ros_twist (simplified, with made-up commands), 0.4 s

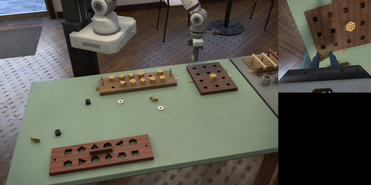R 605 -28 877, 1 0 -100, 40 -92 0, 30. Base. Camera 863 -1296 1642, -34 71 -62, 92 40 -4

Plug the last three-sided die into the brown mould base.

twist: {linear: {x: -0.100, y: -0.072, z: 0.036}, angular: {x: 0.00, y: 0.00, z: -0.70}}
gripper: {position: 0.020}
cmd_vel: {linear: {x: 0.000, y: 0.000}, angular: {z: 0.000}}
